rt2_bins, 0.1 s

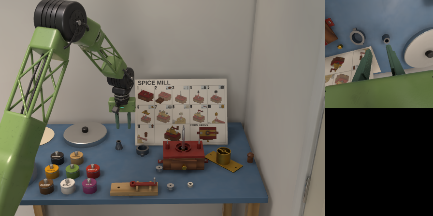R 822 184 113, 0 0 -100, -61 79 0, 38. Base. Camera -285 -900 1002, 70 55 -46, 61 -79 -1

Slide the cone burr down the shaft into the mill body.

0 126 134 115 128 128 128 163 128 128 128
